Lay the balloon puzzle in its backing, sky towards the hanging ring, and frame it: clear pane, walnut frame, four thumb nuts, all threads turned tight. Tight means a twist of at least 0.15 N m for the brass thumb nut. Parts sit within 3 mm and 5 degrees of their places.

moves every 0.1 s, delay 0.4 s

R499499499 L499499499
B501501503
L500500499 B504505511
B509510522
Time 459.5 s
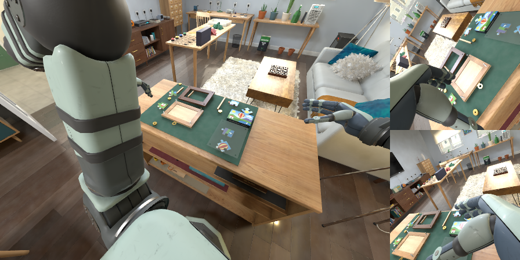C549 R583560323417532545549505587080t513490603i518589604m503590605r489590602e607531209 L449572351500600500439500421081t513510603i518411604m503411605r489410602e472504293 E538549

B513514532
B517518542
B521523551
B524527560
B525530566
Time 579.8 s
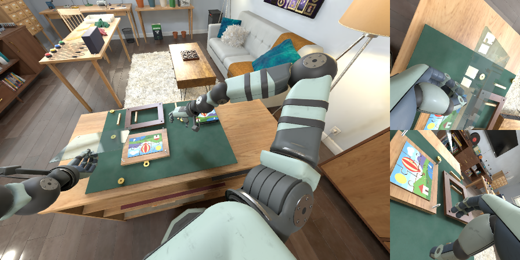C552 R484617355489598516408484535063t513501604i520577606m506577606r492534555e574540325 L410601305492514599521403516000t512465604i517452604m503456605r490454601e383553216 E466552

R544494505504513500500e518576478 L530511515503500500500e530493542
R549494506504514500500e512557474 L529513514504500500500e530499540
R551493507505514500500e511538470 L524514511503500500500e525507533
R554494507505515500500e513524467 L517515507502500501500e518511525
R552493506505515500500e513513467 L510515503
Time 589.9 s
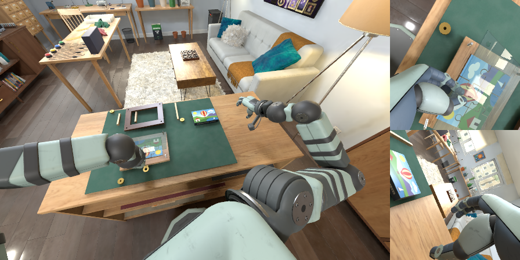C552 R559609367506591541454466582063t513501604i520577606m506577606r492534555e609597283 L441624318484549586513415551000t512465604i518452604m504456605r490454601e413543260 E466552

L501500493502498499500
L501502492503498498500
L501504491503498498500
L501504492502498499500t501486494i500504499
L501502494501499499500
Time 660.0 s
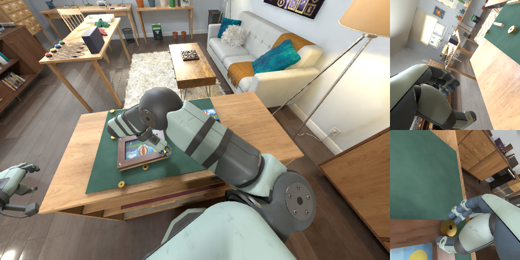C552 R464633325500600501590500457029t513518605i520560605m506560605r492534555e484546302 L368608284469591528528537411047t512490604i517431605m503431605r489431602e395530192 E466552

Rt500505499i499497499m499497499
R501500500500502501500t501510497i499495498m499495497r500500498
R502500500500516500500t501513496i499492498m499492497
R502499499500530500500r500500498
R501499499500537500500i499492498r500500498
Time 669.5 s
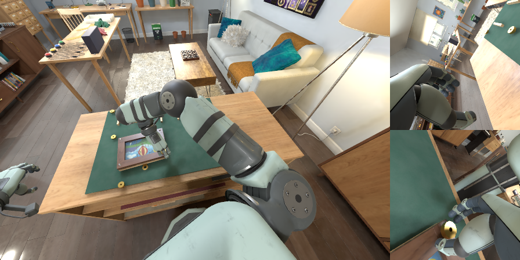C552 R464632324499600500571500429039t513514604i520565606m505565606r492534555e491549313 L368608284469591528528537411047t512490604i517431605m503431605r489431602e394530191 E466552

hold
hold
hold
hold
R502499499500500500500
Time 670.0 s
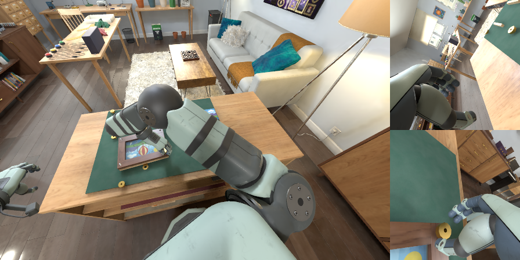C552 R464630325500600500592500460039t513514604i520565606m505565606r492534555e484544301 L368608284469591528528537411047t512490604i517431605m503431605r489431602e395530192 E466552

hold
hold
hold
hold
hold
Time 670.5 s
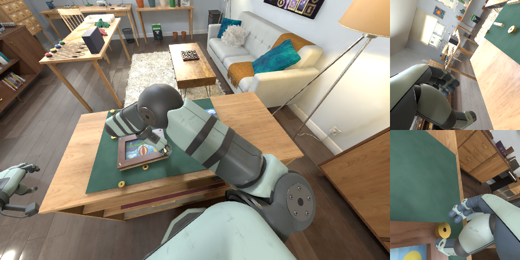C552 R464629325500600500592500460039t513514604i520565606m505565606r492534555e484544301 L368608284469591528528537411047t512490604i517431605m503431605r489431602e395530192 E466552

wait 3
R501505500t500501500i500498500m500498500
R500510500t500505500i500495500m500494500
R500508500i500495500
Ri500494500m500494500
Rt500504500i500494500m501494500
Rt500504500i500494500m501494500
Rt500504500i500494500m500494500
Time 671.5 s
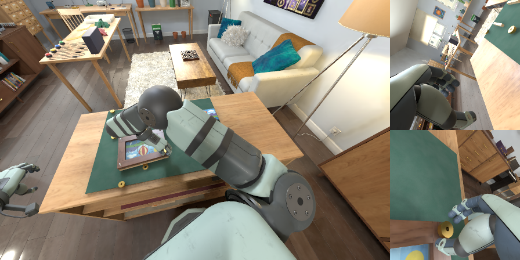C552 R464632325500600500592500460036t513515604i520563606m505563606r492534555e483545302 L368608284469591528528537411047t512490604i517431605m503431605r489431602e395530192 E466552

Rt500504500i500499500m500499499
Rt500504500
Rt500504499i499496499m500496498
Rt500508498i499492498m500492498r500500498
Rt501511497i499490497m499490497
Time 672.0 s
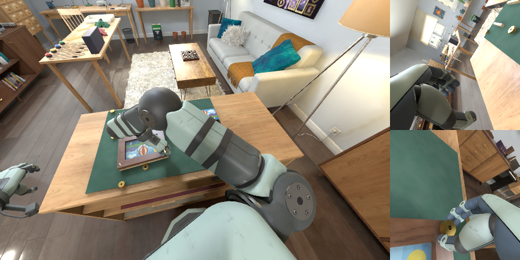C552 R464632325500600500592500460022t513521604i520555606m506556606r492534555e483546302 L368608284469591528528537411047t512490604i517431605m503431605r489431602e395530192 E466552

R502499500500509500500r500500497
R502499500500525500500
R501500499500536500500m500493497r500500498 L501499500
R502500499500539501500i498493498r500500498e524510535
R502499499500531501500t501506499i499496499m500496499r500500499
R502499500500515500500t499500500i501500500m499500500r500500501
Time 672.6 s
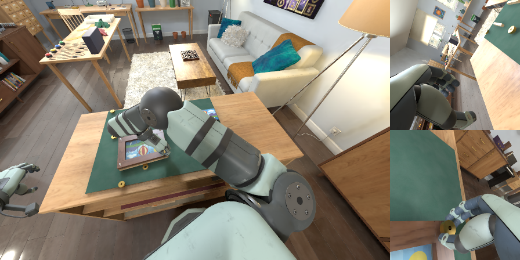C552 R464632325500600501587500451018t513523604i521553605m505554606r492534553e484546303 L368608284469591528528537411047t512490604i517431605m503431605r489431602e395530192 E466552

Rt500499500i500501500
R501499499i500501500m500501500
Rt501499500i500501500
Rt501499500i500501500m500501500
Rt500495500i500505500m500505500
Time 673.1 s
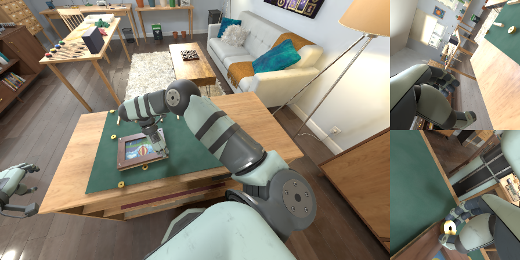C552 R464632325500600500553500415020t512522605i521554606m504555606r492534552e493551317 L368608284469591528528537411047t512490604i517431605m503431605r489431602e394530191 E466552

Rt500492500i499509500m500510499r500500502
Rm501509499
Rt500496500r500500502
Rm501501500
Rr500500501
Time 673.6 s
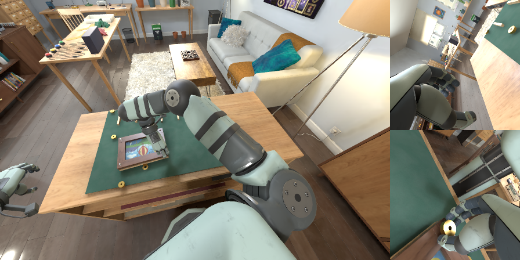C552 R464632325500600500553500415027t512519605i521558606m504558606r492534553e493551317 L368608284469591528528537411047t512490604i517431605m503431605r489431602e395530191 E466552

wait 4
R502500499
hold
R502500500
R502500500
hold
R502499499500497500500
R502496499500478500500
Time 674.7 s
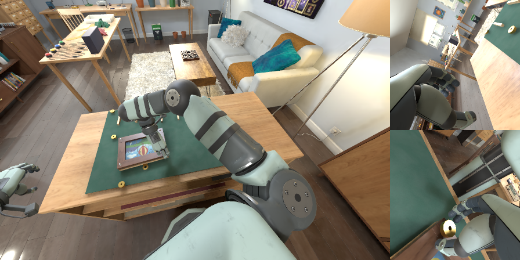C552 R464632325500600500553500415039t512513605i520565606m506565605r492534555e494551317 L368608284469591528528537411047t512490604i517431605m503431605r489431602e395530191 E466552

R501491499500458501500
R501490498500454500500
R502493499500471500500
R502498500500490500500
hold
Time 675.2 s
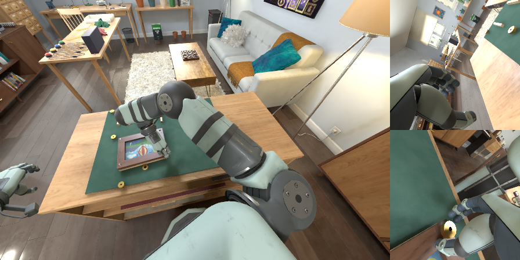C552 R464632325500600500571500429039t512513605i520565606m506565605r492534555e490549312 L368608284469591528528537411047t512490604i517431605m503431605r489431602e395530191 E466552

hold
hold
hold
R502499499
hold
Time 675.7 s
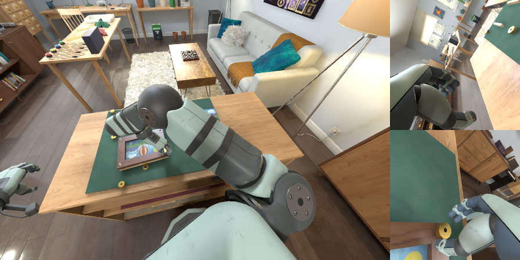C552 R464629325500600500591500459039t512513605i520565606m506565605r492534555e484544301 L368608284469591528528537411047t512490604i517431605m503431605r489431602e395530192 E466552

hold
hold
hold
hold
R501506499t500504500i500496500m500497500
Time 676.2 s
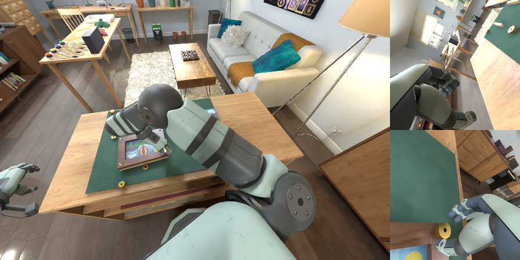C552 R464629325500600500591500459039t512513605i520565606m506565605r492534555e484544301 L368608284469591528528537411047t512490604i517431605m503431605r489431602e395530192 E466552

R500511498t500506500i500494500m500495500
R500508499i500494500m500495500
R501502499t500505500i500494500m500495500
R502500499t500505500i500494500m500495500
Ri500494500m500495500
Rt500505500i500498500m500495500
Rt500501500m500495500
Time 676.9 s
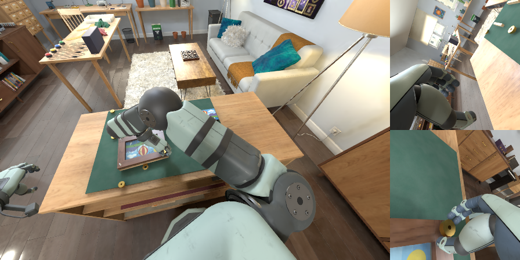C552 R464632325500600500591500459030t512518605i520560606m506561605r492534555e483546302 L368608284469591528528537411047t512490604i517431605m503431605r489431602e395530192 E466552

Rt500502500i500496499m500499500
Rt501507498i499493498m500498498r500500499
R501500500500503500500t501512497i499491498m499495498r500500498
R501500500500516500500t501514496i498491497m499494497
R501499499500531500500r500500497
R501499499500538501500
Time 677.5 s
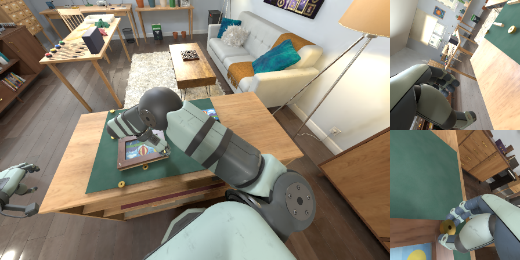C552 R464633325500600500591500458021t512521605i520555606m506555606r492534555e483546302 L368608284469591528528537411047t512490604i517431605m503431605r489431602e395530192 E466552

R501499499500536501500t501509498i499493499m500496499e525510534
R501499499500523500500t500503500i500498500m500499500r500500501
Rt500499500i501500500m500501500
R501499499500501500500i500501500
Rt501499500m500501500r500500501
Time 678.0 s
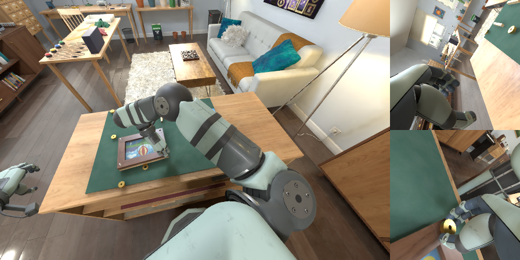C552 R464633325500600500564500423018t512523604i520555606m505555605r492534552e489549311 L368608284469591528528537411047t512490604i517431605m503431605r489431602e395530191 E466552

Ri499501500m500501500
Rt500497500i499503499m500503500
Rt500494500i499508499m500506500r500500501
Rt500492500i499510499m500508500
Ri500507500r500500502
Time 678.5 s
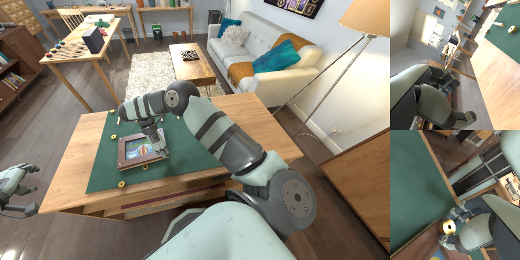C552 R464633325500600500553500415022t512521605i521557606m505556605r492534553e493551317 L368608284469591528528537411047t512490604i517431605m503431605r489431602e395530191 E466552

Rt501497500i500502500
hold
hold
hold
R501496499500478500500
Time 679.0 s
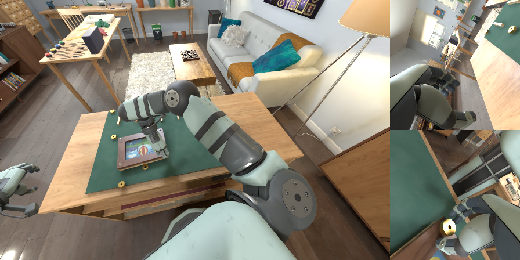C552 R464632325500600500553500415038t512514605i520566605m505564605r492534555e493551317 L368608284469591528528537411047t512490604i517431605m503431605r489431602e395530191 E466552

R501492499500456500500
R501490498500454500500
R502494498500473500500
R503498500
R503500502
hold
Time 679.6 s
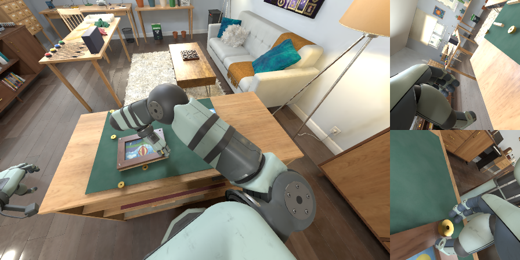C552 R464630325500600500582500443039t513514605i520565605m505565605r492534555e486547307 L368608284469591528528537411047t512490604i517431605m503431605r489431602e395530191 E466552

hold
hold
hold
hold
hold
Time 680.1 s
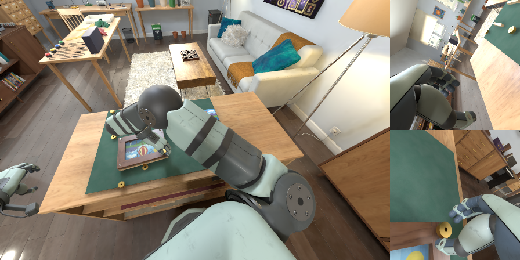C552 R464630325500600500590500456039t513514605i520565605m505565605r492534555e484544301 L368608284469591528528537411047t512490604i517431605m503431605r489431602e395530191 E466552

hold
hold
hold
R502506499t500505500i500497500m501497500
R502511499t500507500i500495500m501495500
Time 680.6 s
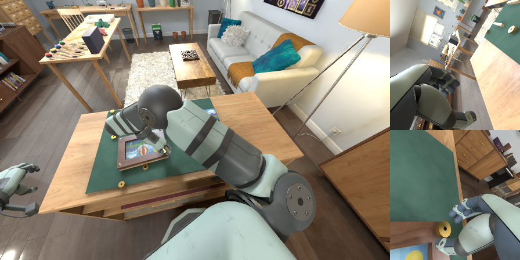C552 R464630325500600500590500456039t513514605i520565605m505565605r492534555e484544301 L368608284469591528528537411047t512490604i517431605m503431605r489431602e395530192 E466552

R502508499i500495500
Rt500505500i500495500m500495500
Rt500505500i500495500m500495500
Rt500505500i500495500m500495500
Rt500500499i500495500m500495500
Rm500495500
Rt500504499i500498499m500499499
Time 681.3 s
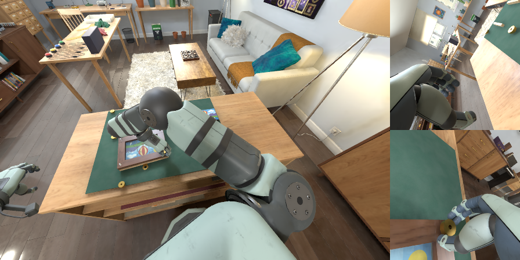C552 R464633325500600500590500456027t513520605i520560605m506560605r492534555e484546302 L368608284469591528528537411047t512490604i517431605m503431605r489431602e395530192 E466552

Rt500510498i500497499m500498499r500500499
R501500500500502500500t501515497i499495498m499497498r500500497
R501500500500515500500t501515496i499494498m499495498
R501499499500529501500m499494498
R502499499500536501500r500500498
R502500500500534500500t501510498i499495499m500496499
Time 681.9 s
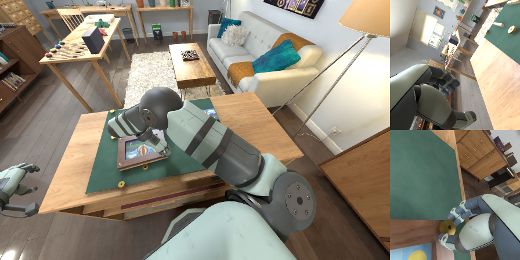C552 R464633325500600500590500456020t513523604i520556605m506555605r492534555e484546302 L368608284469591528528537411047t512490604i517431605m503431605r489431602e395530192 E466552

R501499499500522500500t500503500i500498500m500499500r500500499
R501499499t501500500i500501500m501500500r500500501
R501499499500501500500t501499500m500500499
Ri500501500m500501500
Rt500499500i500501500
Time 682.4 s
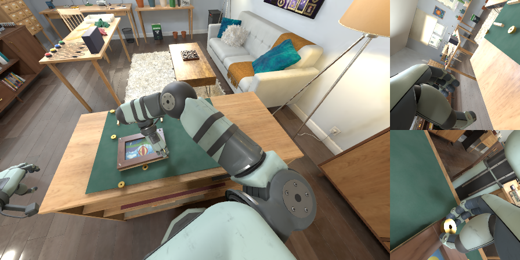C552 R464633325500600500556500417019t512524604i520556605m505555605r492534551e491551314 L368608284469591528528537411047t512490604i517431605m503431605r489431602e395530191 E466552

Rt500497500i500503500m500503500
R502500499t500493500i500507500m500507500r500500501
R502500499t500492500i500507500m500508500r500500502
Ri500504500r500500502
Rr500500502
hold
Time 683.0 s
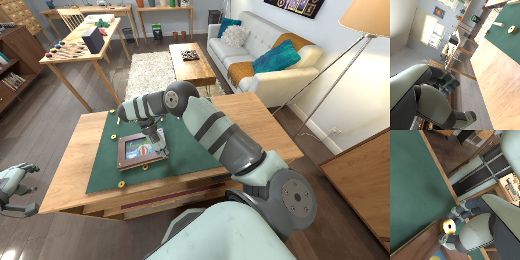C552 R464633325500600500553500415024t512522605i520559605m505557606r492534553e493551316 L368608284469591528528537411047t512490604i517431605m503431605r489431602e395530191 E466552

hold
hold
R502496499500478500500
R502491499500456500500
R501489498501454500500
R502494499500474500500
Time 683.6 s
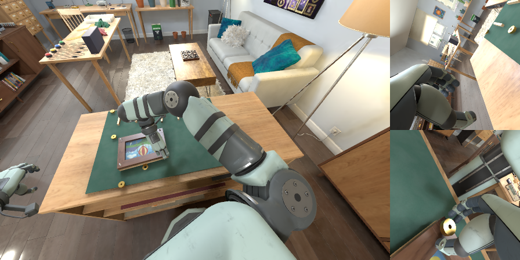C552 R464633325500600500553500415038t512514605i520565605m505565606r492534555e493551316 L368608284469591528528537411047t512490604i517431605m503431605r489431602e395530191 E466552

R503499501500492500500
hold
hold
hold
hold
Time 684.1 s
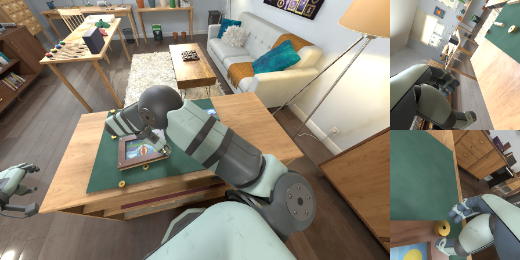C552 R464629325500600500590500456038t512514605i520565605m505565606r492534555e484545302 L368608284469591528528537411047t512490604i517431605m503431605r489431602e395530192 E466552

hold
hold
hold
hold
hold
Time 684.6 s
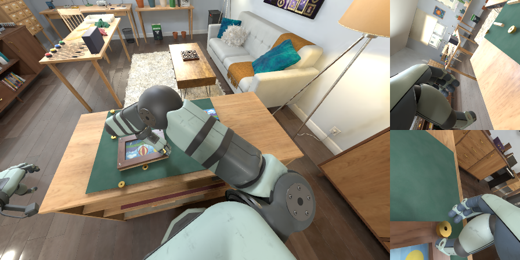C552 R464630325500600500590500456038t512514605i520565605m505565606r492534555e484545301 L368608284469591528528537411047t512490604i517431605m503431605r489431602e395530192 E466552

hold
R502505498t500504500i500497500m500496500
R503510498t500506500i500495500m500494500
R503508499i500495500
Rt500505500i500495500m500494500
Rt500505500i500495500m500494500
Rt500505500i500495500m500494500
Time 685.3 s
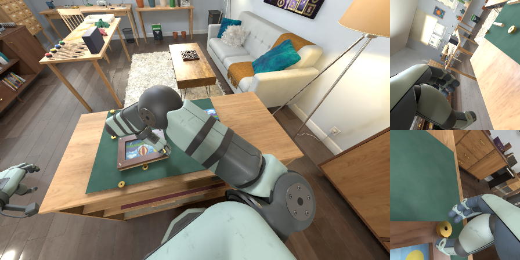C552 R464631325500600500590500456037t512514605i520564605m505565606r492534555e484545302 L368608284469591528528537411047t512490604i517431605m503431605r489431602e395530192 E466552

Rt500500499i500494500m500494500
Rt500499500i500494500m500494500
Rt500504499i499499499m500498499
Rt501510498i499498499m500497498r500500499
R500500500500502500500t501516496i499496498m500496497r500500497
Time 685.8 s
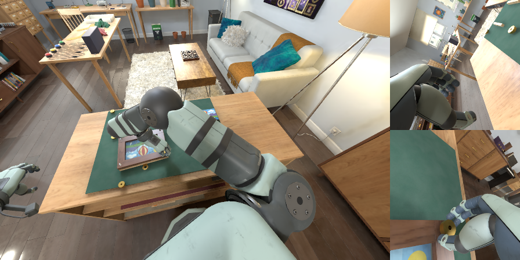C552 R464633325500600500590500456022t512521605i520556605m505555606r492534555e484546303 L368608284469591528528537411047t512490604i517431605m503431605r489431602e395530192 E466552

R500500500500515500500i499494498m500494497e505504510
R501499499500530500500m500493497
R501499499500536501500r500500498
R501499500500535501500t501509498i499495499m500494498
R501499500500522500500t500503500i500498500m500498500r500500499
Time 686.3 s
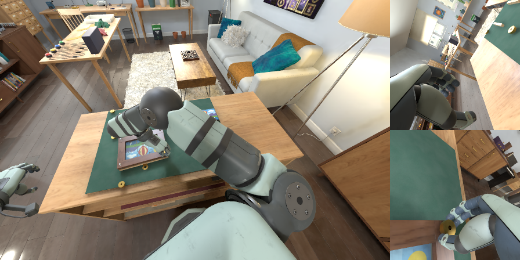C552 R464633325500600500589500455019t512522604i520555605m505554606r492534554e484547303 L368608284469591528528537411047t512490604i517431605m503431605r489431602e395530192 E466552

Rt500499500i500501500m500501500r500500501
hold
Rt500499500i500501500
Ri500501500m500501500
Rt500497500i500503500m500503500
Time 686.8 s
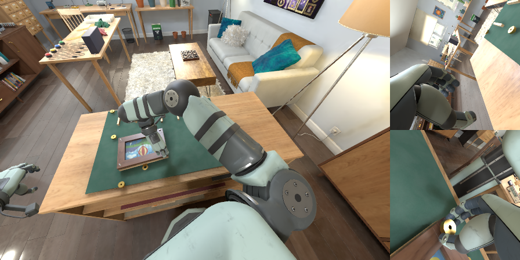C552 R464633324500600500553500415019t512523604i520555605m505554606r492534551e493551316 L368608284469591528528537411047t512490604i517431605m503431605r489431602e394530191 E466552

Rt500494500i499507500m500509500r500500501
Rt500493500i499508500m500509500r500500502
Ri499505500r500500502
Rr500500502
hold
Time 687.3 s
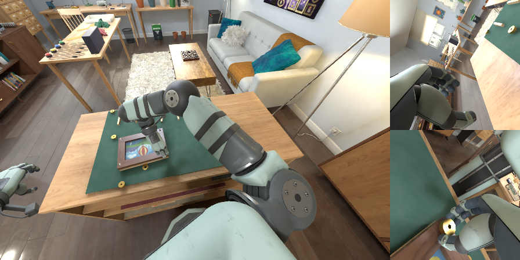C552 R464633325501600500553500415024t512521605i521558606m505557606r492534552e493551317 L368609284469591528528537411047t512490604i517431605m503431605r489431602e395530191 E466552

hold
hold
R502495499500478500500
R502491499500456500500
R501490498500454500500
R501494498500474500500
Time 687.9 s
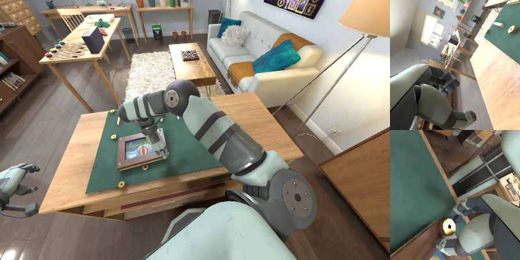C552 R464633325501600500553500415038t512514605i520565606m505565606r492534555e493551317 L368609284469591528528537411047t512490604i517431605m503431605r489431602e395530191 E466552

hold
hold
hold
R501500499500500500500
hold
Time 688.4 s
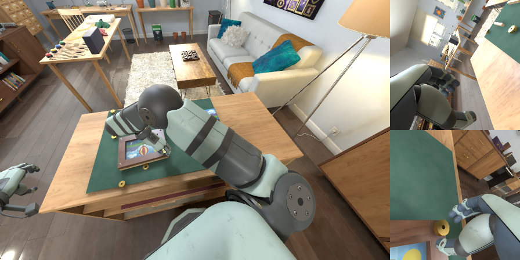C552 R464629325500600501590500456038t512514605i520565606m505565606r492534555e484544302 L368609284469591528528537411047t512490604i517431605m503431605r489431602e395530192 E466552

hold
hold
hold
hold
hold
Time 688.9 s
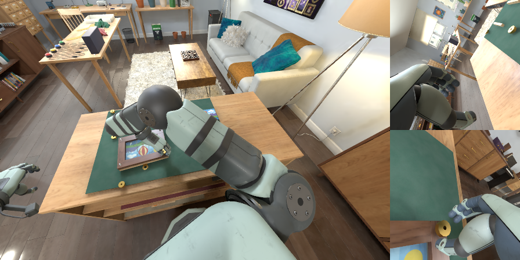C552 R464630325500600500590500456038t512514605i520565606m505565606r492534555e484544301 L368609284469591528528537411047t512490604i517431605m503431605r489431602e395530192 E466552

R503505500t501502500i500498500m500498500
R504510500t501506500i500495500m500494500
R503508500i500495500
Rt500505500i500494500m500494500
Rt500504500i500494500m500494500
Rt500504500i500494500m500494500
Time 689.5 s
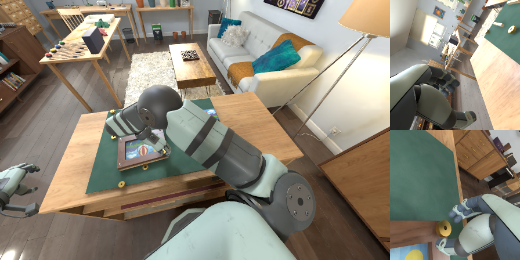C552 R464631325500600500590500456038t512514605i520565606m505565606r492534555e484545302 L368609284469591528528537411047t512490604i517431605m503431605r489431602e395530192 E466552

Rt500504500i500494500m500494500
Rt500499500m500494500
Rt500504499i500497499m500497498
Rt500509497i499496498m500496497r500500499
R501500500500502501500t501515496i499494498m500495497r500500497
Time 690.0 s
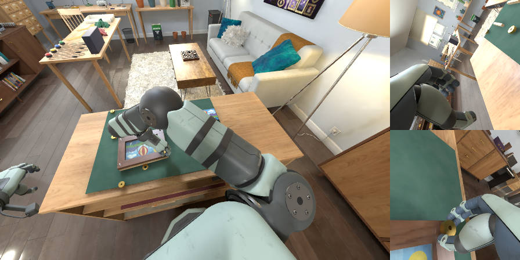C552 R464633325500600500590500456022t513521605i520556606m505556606r492534555e484546302 L368609284469591528528537411047t512490604i517431605m503431605r489431602e395530192 E466552

R501500500500515501500
R501499499500530500500i499493498m499493498
R501500499500536500500m499493497r500500498
R500500500500535500500t501509498i499495498m500495498
R501499500500522500500t500503499i500498499m500498499r500500499
Rt500499500i500501500m501500500r500500501
